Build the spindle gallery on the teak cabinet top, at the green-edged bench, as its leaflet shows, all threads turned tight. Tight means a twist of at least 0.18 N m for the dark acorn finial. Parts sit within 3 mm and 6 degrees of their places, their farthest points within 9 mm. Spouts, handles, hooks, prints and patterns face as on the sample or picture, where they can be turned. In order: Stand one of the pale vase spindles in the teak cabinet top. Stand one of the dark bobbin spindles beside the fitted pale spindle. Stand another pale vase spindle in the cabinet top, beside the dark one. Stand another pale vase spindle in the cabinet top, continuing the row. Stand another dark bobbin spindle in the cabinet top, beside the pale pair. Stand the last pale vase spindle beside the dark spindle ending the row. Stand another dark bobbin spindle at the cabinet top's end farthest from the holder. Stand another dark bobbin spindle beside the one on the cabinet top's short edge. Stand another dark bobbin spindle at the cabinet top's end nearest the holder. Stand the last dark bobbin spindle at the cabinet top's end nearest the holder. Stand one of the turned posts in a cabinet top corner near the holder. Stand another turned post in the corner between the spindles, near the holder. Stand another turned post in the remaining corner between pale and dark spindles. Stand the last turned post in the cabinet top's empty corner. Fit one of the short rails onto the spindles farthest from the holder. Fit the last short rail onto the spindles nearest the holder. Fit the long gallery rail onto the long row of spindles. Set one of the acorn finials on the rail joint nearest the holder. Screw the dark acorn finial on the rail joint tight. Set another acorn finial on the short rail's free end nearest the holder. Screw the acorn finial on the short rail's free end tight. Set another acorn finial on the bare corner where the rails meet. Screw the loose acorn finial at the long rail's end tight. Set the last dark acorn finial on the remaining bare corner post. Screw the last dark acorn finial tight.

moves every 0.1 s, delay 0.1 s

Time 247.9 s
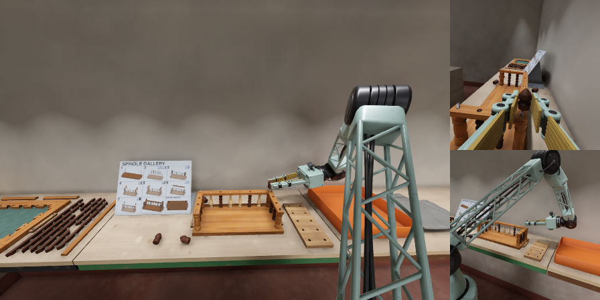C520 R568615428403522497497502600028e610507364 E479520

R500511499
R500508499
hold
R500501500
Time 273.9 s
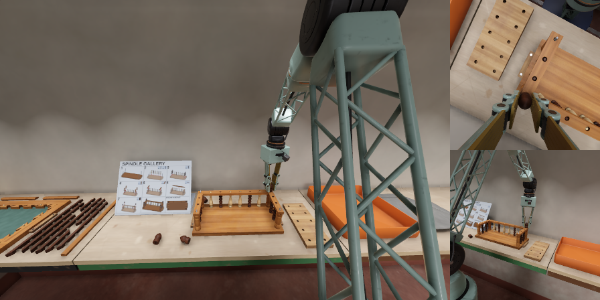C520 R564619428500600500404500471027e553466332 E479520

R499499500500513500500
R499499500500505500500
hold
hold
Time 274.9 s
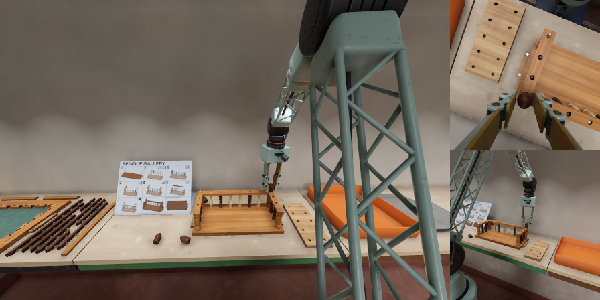C520 R564619428500600500403500474040e553466332 E479520

R500500500500458500500
R500500500500459500500
R500500500500459500500
R500500500500459500500
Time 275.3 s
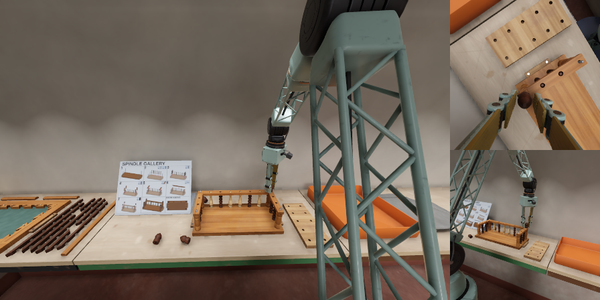C520 R564619428500600500442500418040e553466332 E479520

R500500500500459500500
R500500500500459500500
R500500500500459500500
R500500500500458500500
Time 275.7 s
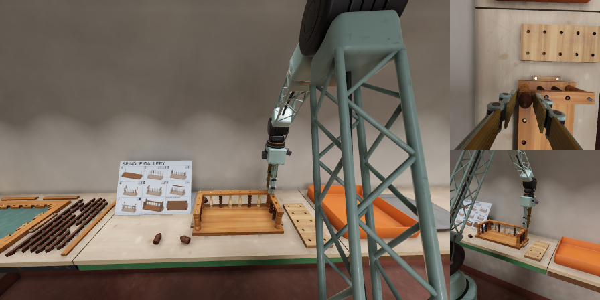C520 R564619428500600500500500400040e553466332 E479520

R500500500500458500500
R500500500500459500500
R500500500500459500500
R500500500500459500500
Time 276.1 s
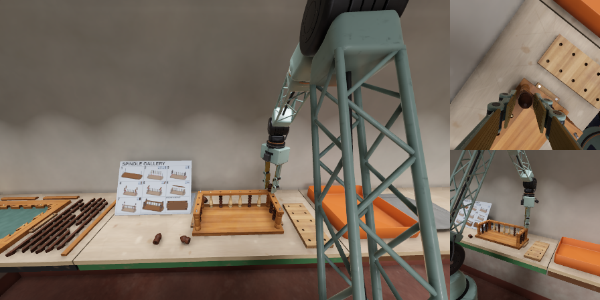C520 R564619428500600500558500418040e553466332 E479520

R500500500500459500500
R500500500500459500500
R501500500500458500500
R501500500500459500500
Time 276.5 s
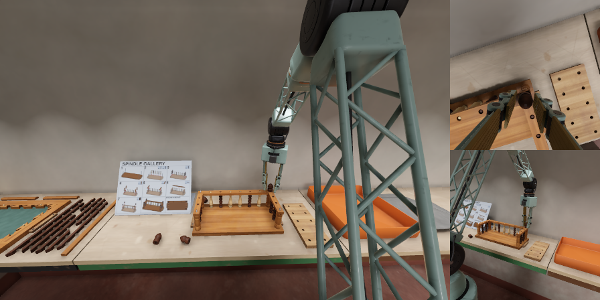C520 R564619428499600500594500466040e553466332 E479520

R500500500500459500500
R499500500500459500500
R500500500500458499500
R500500500500459500500
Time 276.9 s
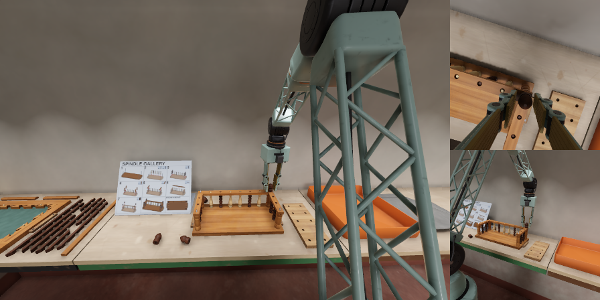C520 R564619428499600500596501527040e554466332 E479520

R500500500500459500500
R500500500500459500500
R500500500500459500500
R500500500500459500500
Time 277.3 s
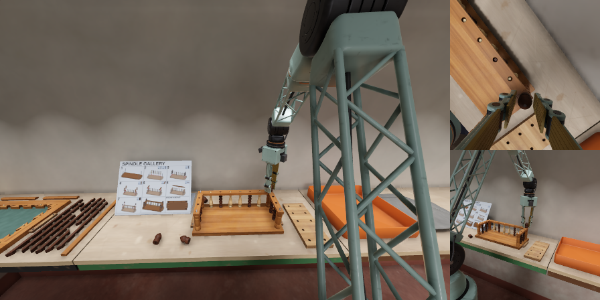C520 R564619428500600500563500577040e553467332 E479520

R500500500500459500500
R500500500500459500500
R500500500500459500500
R500500500500459500500
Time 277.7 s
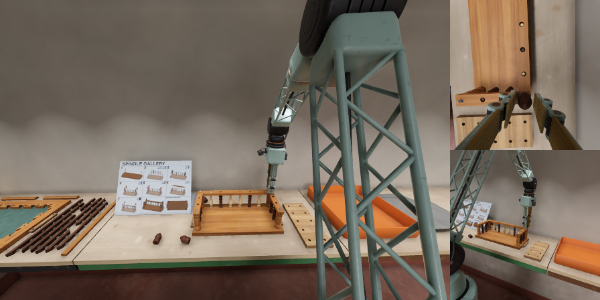C520 R564619428500600500507500600040e553467332 E479520

R500500500500459500500
R500500500500458501500
R500500500500458501500
R500500500501459500500
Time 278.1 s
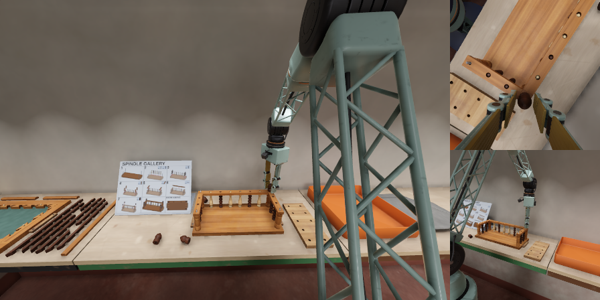C520 R564619428500600499448500586040e553467332 E479520

R500500500501459500500
R500500500500461500460
R500500500500474500500
R500500500500488500500
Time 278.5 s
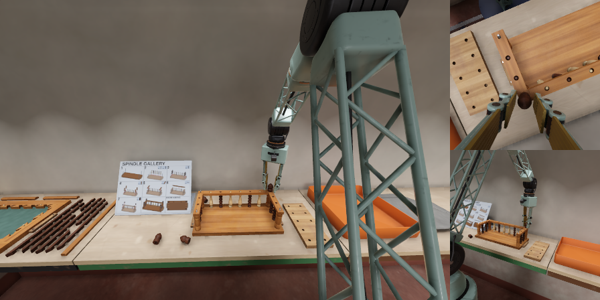C520 R564619428500600500409500541040e553466332 E479520

hold
hold
hold
hold
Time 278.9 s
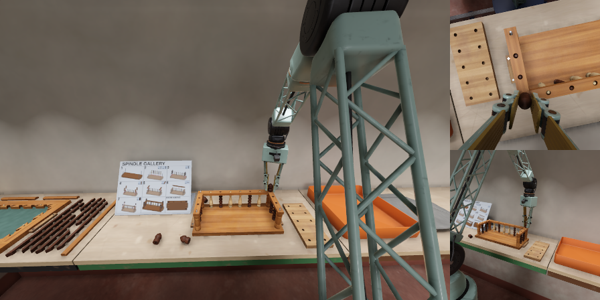C520 R564619428500600500405500531027e553466332 E479520

hold
R499500501500517500500
R499500501500534500500
R500500501500542500500
R500500501500542500500
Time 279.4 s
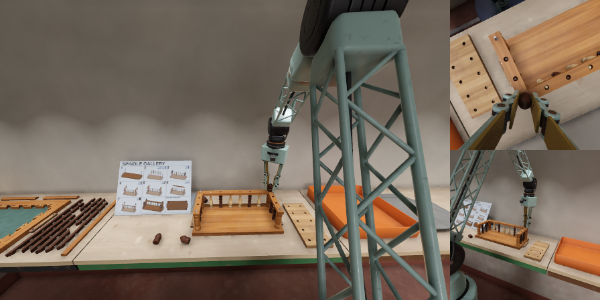C520 R564619428500600500419500559026e553466332 E479520

R500500501500542500500
R500500501500543500500
R500500501500543500500
R500500501500542500500
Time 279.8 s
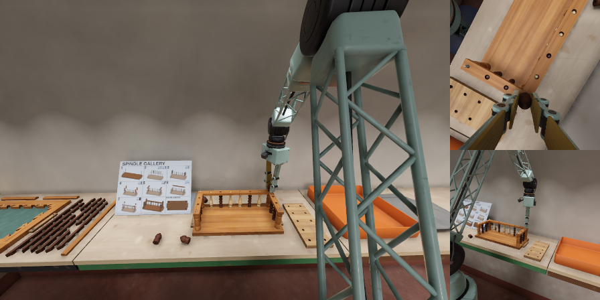C520 R564619428500600500468500595026e553466332 E479520

R500500500500542500500
R500500500500543500500
R500500500500542500500
R500500500500541500500
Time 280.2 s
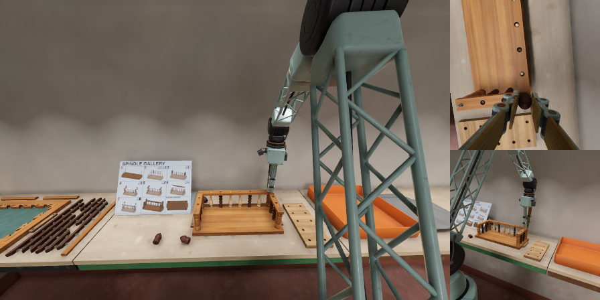C520 R564619428500600500529500596026e553466332 E479520

R500500500499541500500
R500500500500542500500
R500500500500542500500
R500500500500541500500
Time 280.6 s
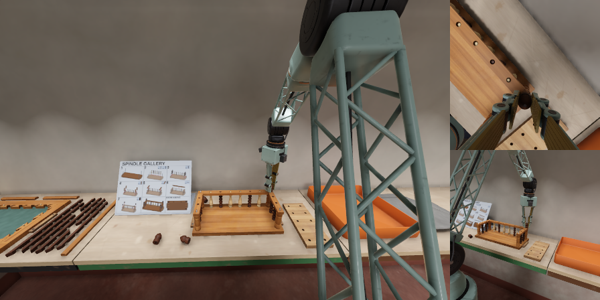C520 R564619428500600500579500561027e553466332 E479520

R500500500500541500500
R500500500500541500500
R499500500500541500500
R499500500500542500500
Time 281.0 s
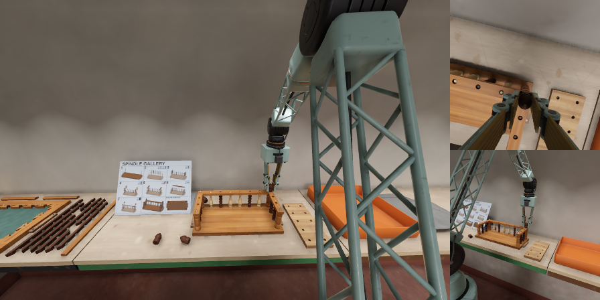C520 R564619428500600500600500505026e553466332 E479520

R499500500500541500500
R499500500500541500500
R499500500500541500500
R499500500500542500500
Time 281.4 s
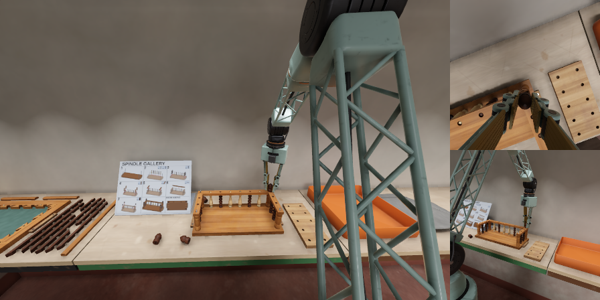C520 R564619428500600500585500447026e553466332 E479520

R499500500500541500500
R499500500500541500500
R499500500500541500500
R499500500500542500500
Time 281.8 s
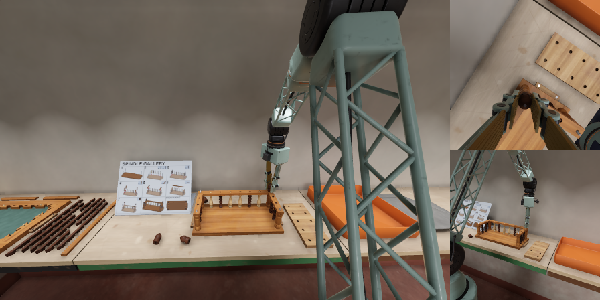C520 R564619428500600500546500411026e553467332 E479520

R499500500500542500500
R499500500500541500500
R499500500500541500500
R499500500500541500500
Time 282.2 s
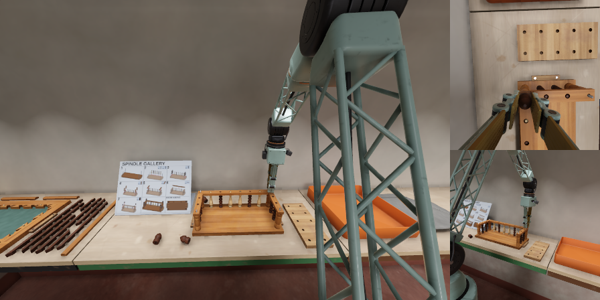C520 R564619428500600500478500402026e553466332 E479520

R499500500500541500500
R499500501500542500500
R499500501500542500500
R499500501500541500500
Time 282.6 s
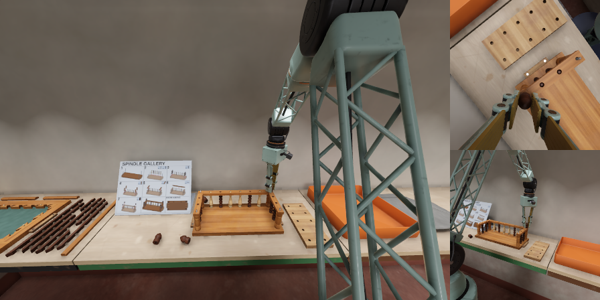C520 R564619428500600500426500433026e553466332 E479520

R499500501500541500500
R499499501500539500513
R499499501500526500500
R499499501500512500500
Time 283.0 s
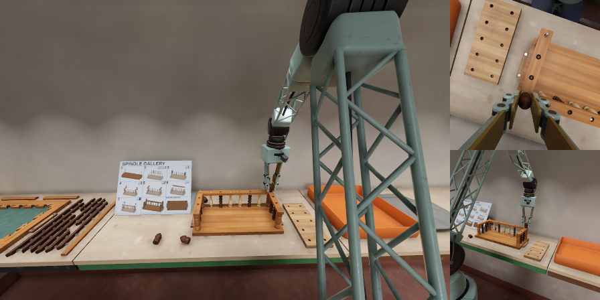C520 R564619428500600500401500484027e553466332 E479520

R500500500500504500500
hold
hold
hold
hold
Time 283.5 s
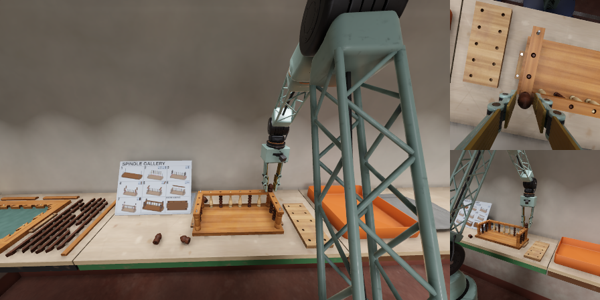C520 R564619428500600500400500490040e553466332 E479520

hold
R500500500500482500500
R500500500500465500500
R500500500500458500500
R500500500500458500500
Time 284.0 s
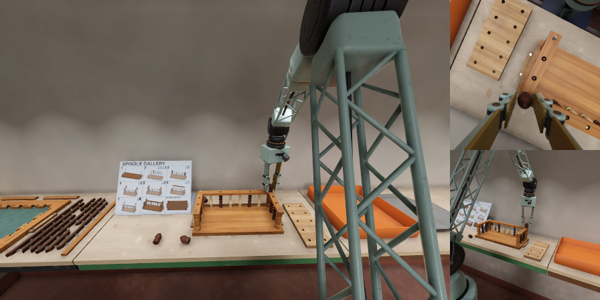C520 R564619428500600500409500459040e553466332 E479520

R500500500500457500500
R500500500500457500500
R500500500500458500500
R500500500500458500500
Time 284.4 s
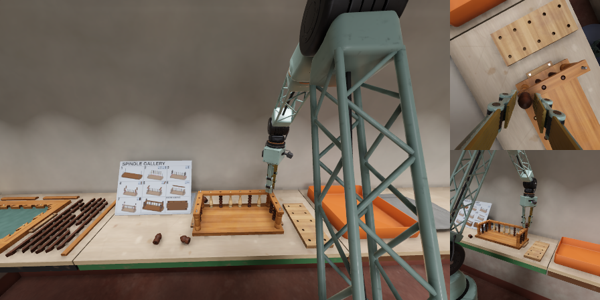C520 R564619428500600500451500413040e553466332 E479520

R500500500500458500500
R500500500500458500500
R500500500500458500500
R500500500500458500500
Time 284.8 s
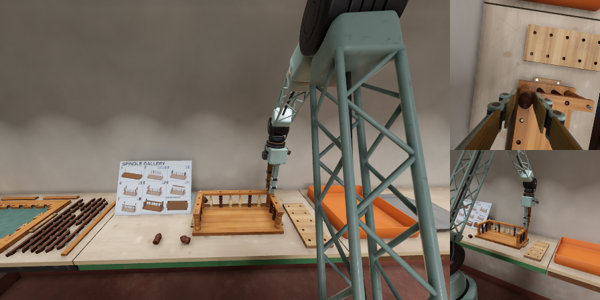C520 R564619428500600500512500401040e553466332 E479520

R500500500500458500500
R500500500500457500500
R500500500500457500500
R500500500500458500500
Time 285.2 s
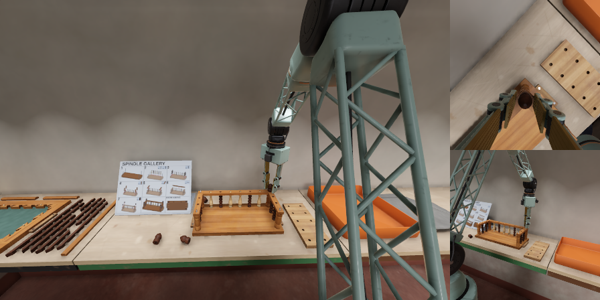C520 R564619428500600500568500427040e553466332 E479520

R500500500500458500500
R500500500500458500500
R500500500500458500500
R500500500500458500500
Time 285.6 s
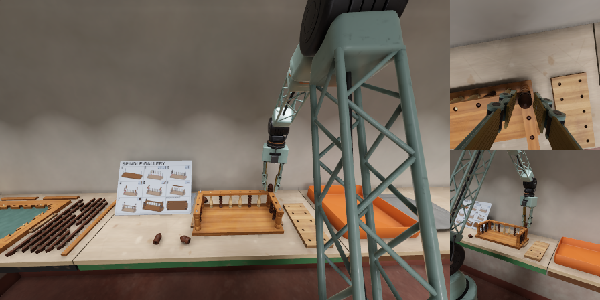C520 R564619428500600500598500481040e553466332 E479520

R500500500500458500500
R500500500500458500500
R500500500500458500500
R500500500500458500500
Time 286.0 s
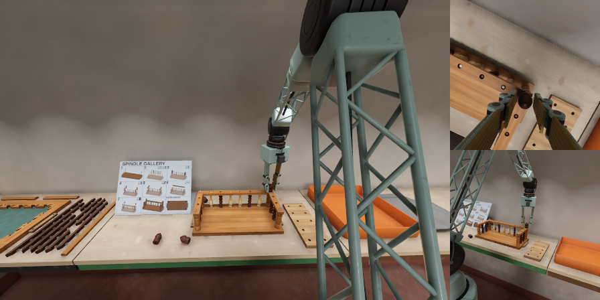C520 R564619428500600500591500542040e553466332 E479520

R500500500500458500500
R500500500500458500500
R500500500500458500500
R500500500500457500500
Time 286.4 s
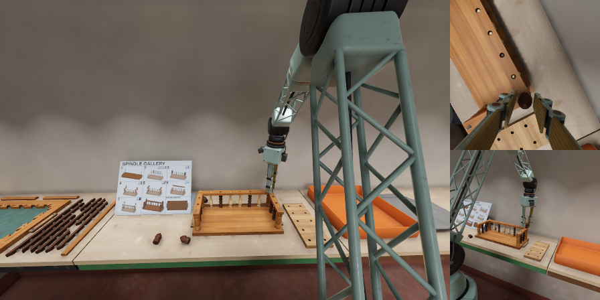C520 R564619428500600500556500583040e553466332 E479520

R500500500500458500500
R500500500500458500500
R500500500500458500500
R500500500500458500500
